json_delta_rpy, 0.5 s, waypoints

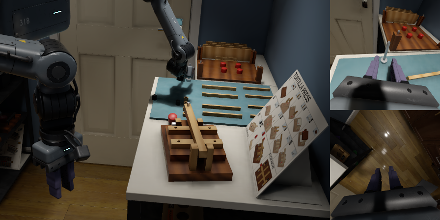R 400 -330 204, 0 0 -100, -17 -99 0, 24. L 233 785 60, -10 88 -47, 99 11 0, 34. Base. Camera 885 -887 759, -37 82 -45, 90 44 5

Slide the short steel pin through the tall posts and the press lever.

{"right": {"position": {"x": 0.2, "y": 0.2, "z": -0.1}, "rotation": {"roll": -0.1, "pitch": 0.0, "yaw": 0.0}}, "left": {"position": {"x": -5.0, "y": 33.5, "z": -18.6}, "rotation": {"roll": 0.0, "pitch": 0.1, "yaw": -0.1}}, "base": {"forward": 0.4, "left": 0.4, "turn_left": 0.0}}
